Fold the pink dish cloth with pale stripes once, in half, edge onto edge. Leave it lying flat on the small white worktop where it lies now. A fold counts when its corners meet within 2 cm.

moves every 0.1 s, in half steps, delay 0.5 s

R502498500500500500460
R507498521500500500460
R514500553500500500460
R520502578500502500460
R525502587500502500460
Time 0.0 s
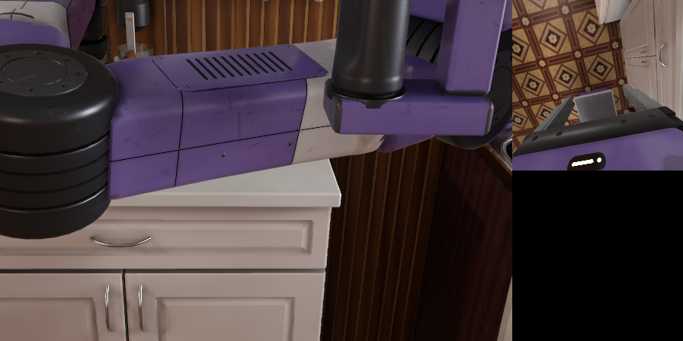C525 R453596435500600500495500600110e467541353

R526504593500500500476
R527504597500500500500e465488594
R527506599
R527506599
R529508600502502500500
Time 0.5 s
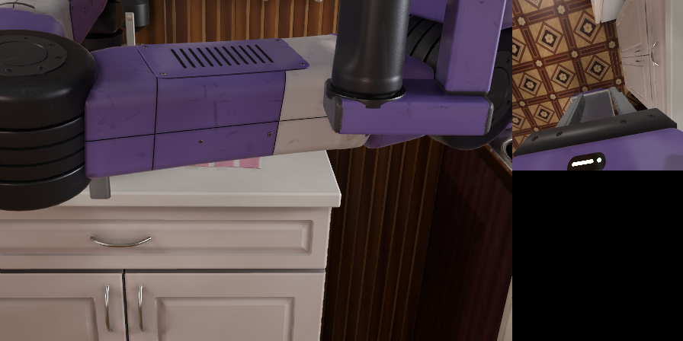C525 R457597450500600500496500600037e460541366

R529508600
R527508599e494496600
R527510599500502500500
R527512599
R527514597502502502500
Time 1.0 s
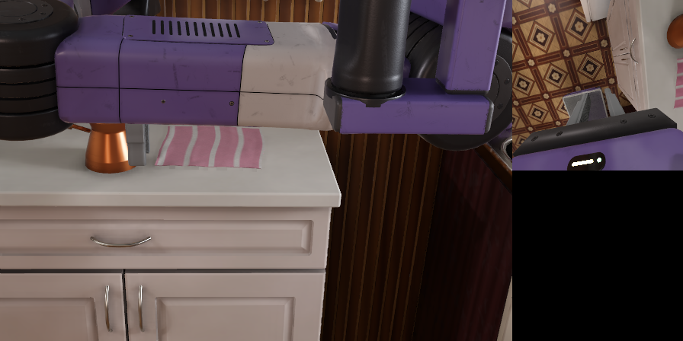C525 R463599474501600499496501600034e453540388

R527514597
R527516597502502500500e522504592
R527520597
R526522595
R524526591502502502500
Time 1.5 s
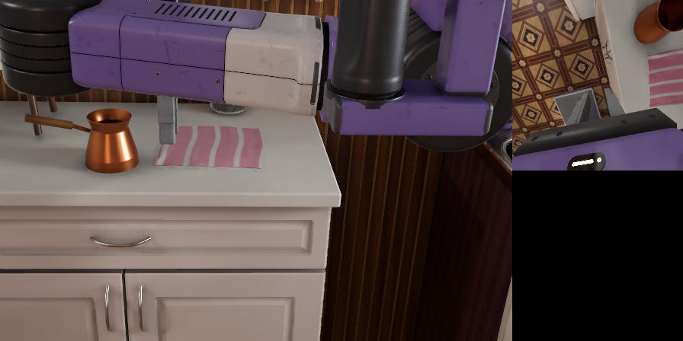C525 R471603504500600499498501600034e453541422

R523528587e539512577
R520534578502502500500e540512571
R518538570
R513528547
R507510519
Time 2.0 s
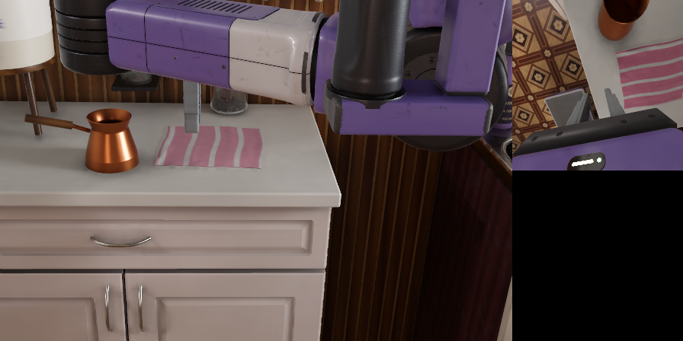C525 R478609528500600499499501600034e459543443

hold
hold
hold
hold
hold
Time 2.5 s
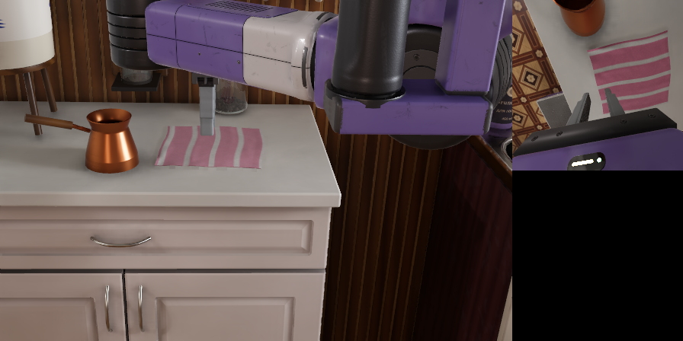C525 R482617546500600499500501600034e470548462

R500494498
hold
R500494498
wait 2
R502526500
R504552503
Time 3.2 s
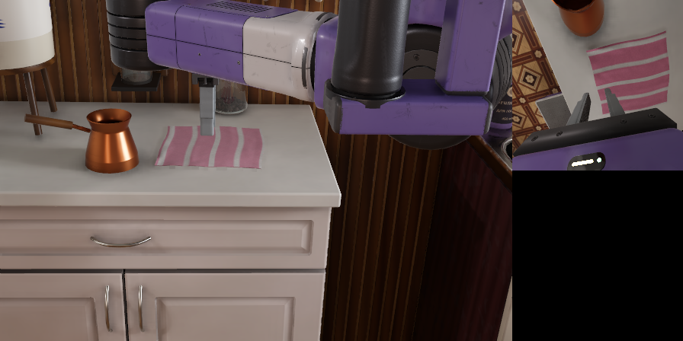C525 R482617546500600500500500600034e470548461

R504558503
R502550502
R502544500e504518501
R502536498
R500528498
R500522500
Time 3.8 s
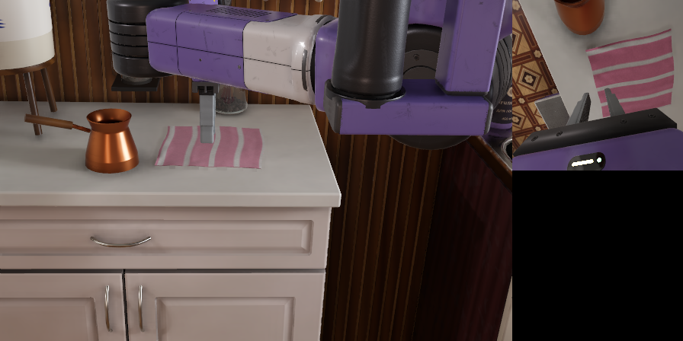C525 R482624546500600500500500600034e471553462

R502510500
hold
hold
R503502496500500500467
hold
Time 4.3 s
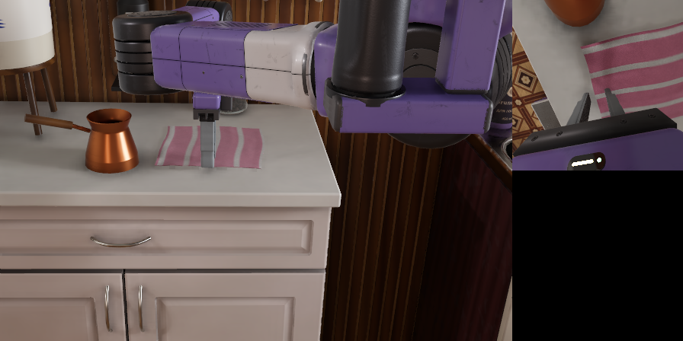C525 R482636546500600500500500600034e472558462

R502500498
hold
hold
R500496498
R501478504
R502460514
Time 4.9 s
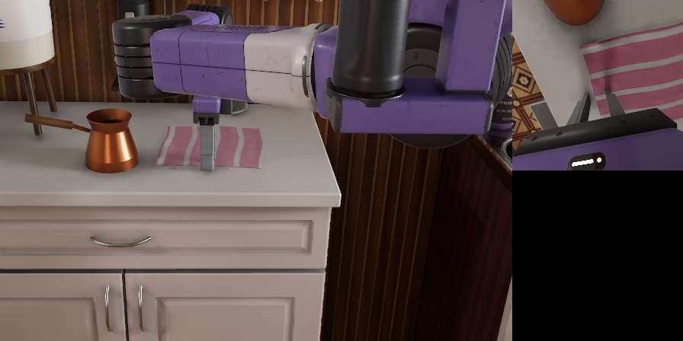C525 R482636547500600501500499600015e471558462

R502452529502500500500
R499456542506500501500
R501464559510502502500e525478532
R501474569514500500500
R502484575516500500500
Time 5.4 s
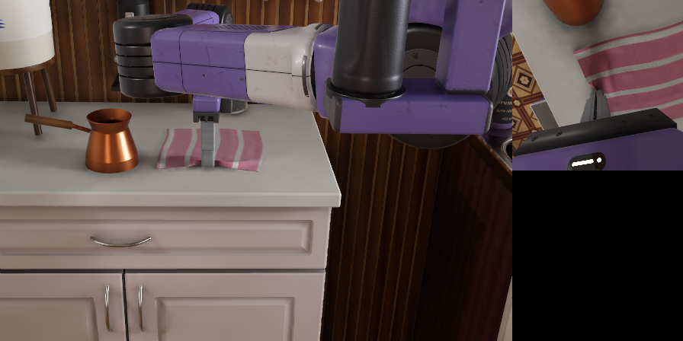C525 R482633548500600500500500600002e472556464

R502492577518500501500
R502502577518500501500
R501512573518500501500
R500520565518500501500
R500526553516500502500e531512523
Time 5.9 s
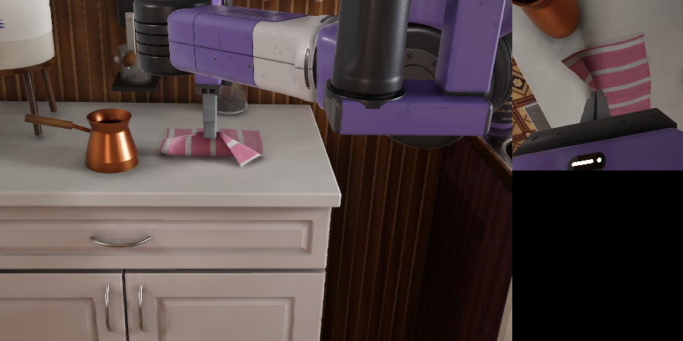C525 R482624562500600508500492600002e480552473

R500528538514500500500
R500524526512500500500
R500514512
hold
hold
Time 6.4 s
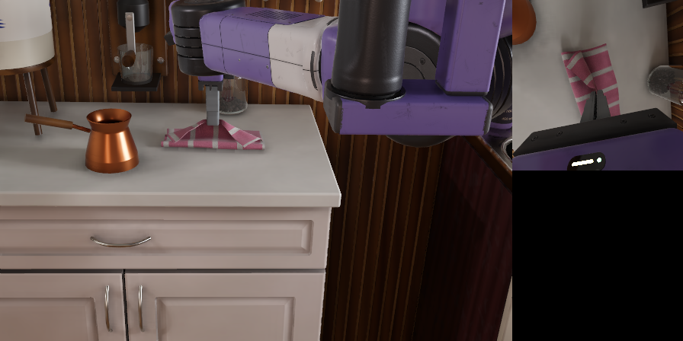C525 R483627580500598521501479598002e489555481

R500498498
hold
hold
R500496498502500500510
R500496498502500500508
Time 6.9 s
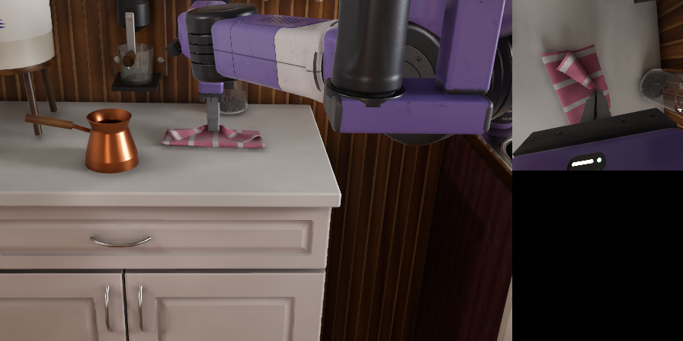C525 R483632587500596529501471596002e493558483

R500496498500500500500
R502496498
R502494498
R500482498
R503470496500504502500
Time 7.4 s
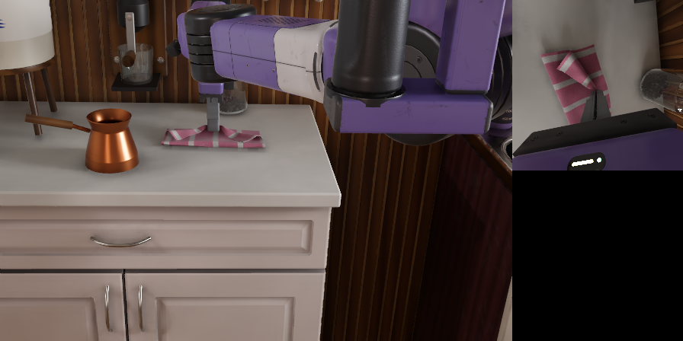C525 R482632587500596529501471596012e492558482

R508466485491532507500
R513470470482560511500
R521482457479572515500
R524496447479574515500
R520512450479572515500e502494502
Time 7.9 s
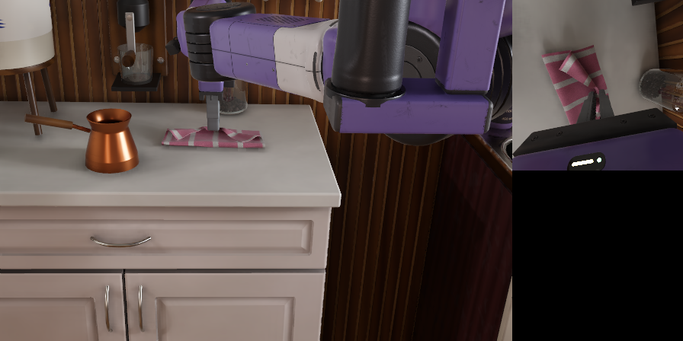C525 R483630587500596529502471596010e491557482

R514526460480564513500
R510530477487538506500
R504530490496514501500
R500524498
R502518500
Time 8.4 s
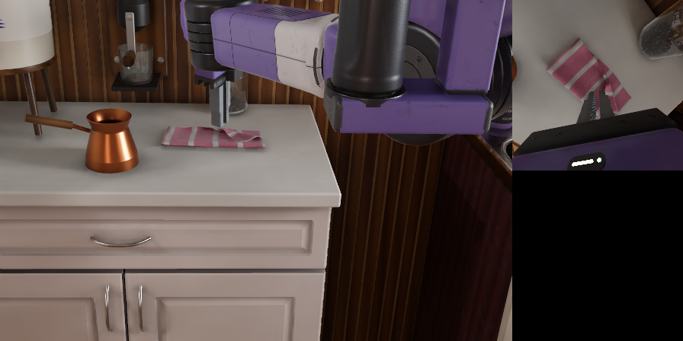C525 R487627576500599511561491578010e492554483

R502508498
hold
hold
hold
hold
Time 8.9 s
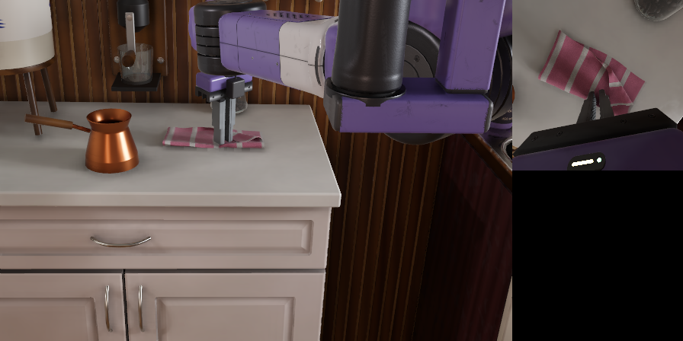C525 R488635573499600506575497566010e496557485

R502500500500498500540
R506498503500498500540
R515498510500500500540
R522498518500500500540
R529498519500500500540
R534498517502500500540
R530498513502500500540
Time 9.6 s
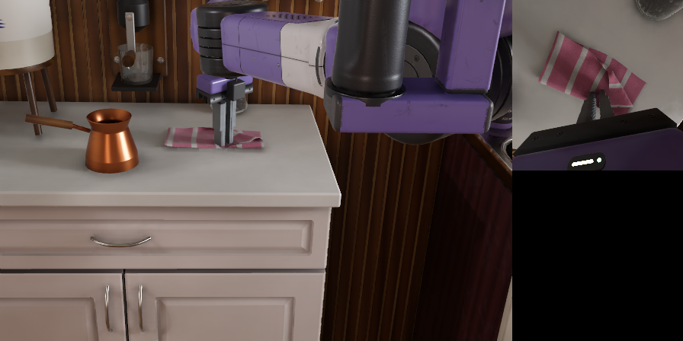C525 R489635574498600505574498567029e496557485

R527498508502500500540
R517498505500500500540
R510498502500500500530
hold
hold
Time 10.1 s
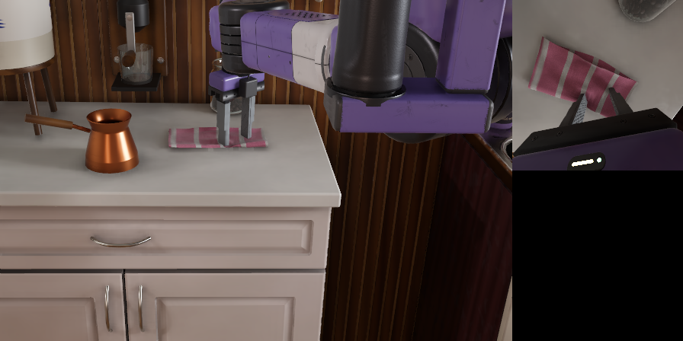C525 R496635578498600505574498567058e504557490

hold
hold
R497468493
R490438486e457466479
R478418470e434458467
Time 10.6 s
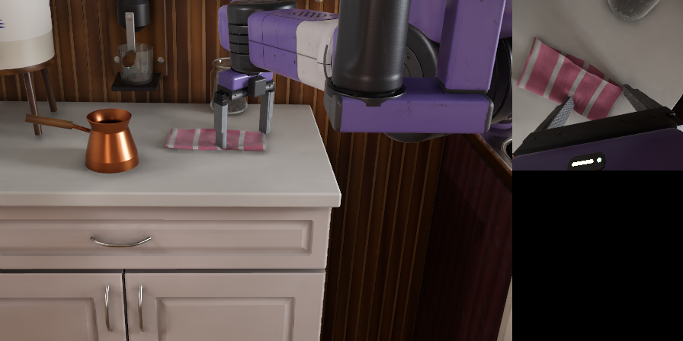C525 R499635579498600505575498567110e506557491

R471418453e422458455
R459424439e414458440
R453432428
R447444423
R452458430
R471476455
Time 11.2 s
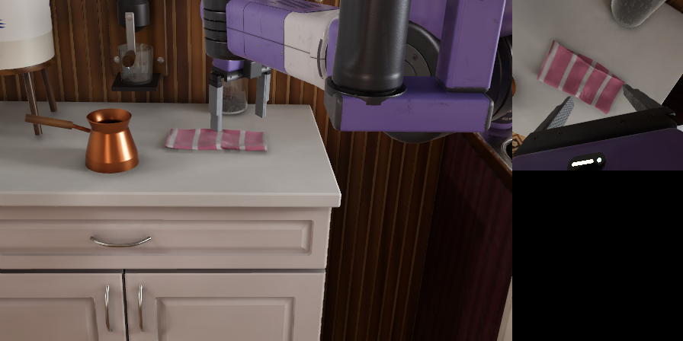C525 R494620573498600506574498567110e493549484

R491490482
hold
R502498498
hold
hold
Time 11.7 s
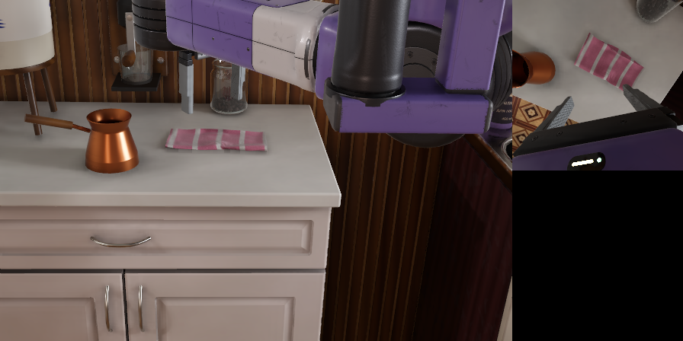C525 R482608556498600506574498567110e475543468

hold
hold
hold
hold
hold
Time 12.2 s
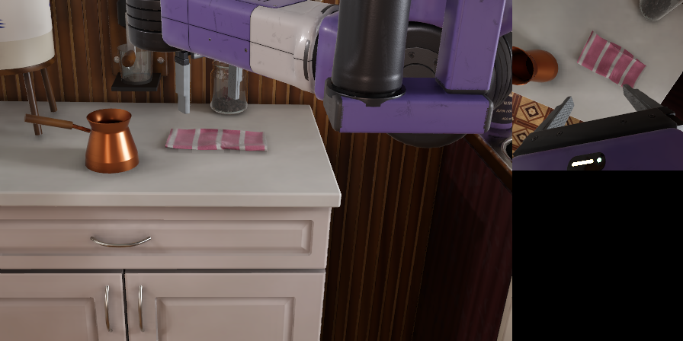C525 R482608556498600505574498567110e475543467

hold
hold
hold
hold
